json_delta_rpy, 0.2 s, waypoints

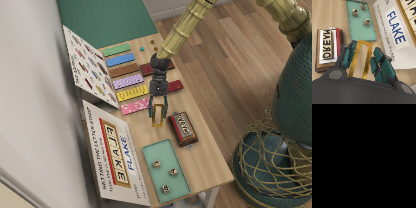R 730 125 107, 1 69 -72, 100 3 4, 49. Camera 599 847 1203, 11 -57 -81, -99 -10 -6

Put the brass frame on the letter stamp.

{"arm": {"position": {"x": -53.0, "y": 8.4, "z": 4.9}, "rotation": {"roll": 1.1, "pitch": -2.2, "yaw": 10.5}, "grip": 0.34}}
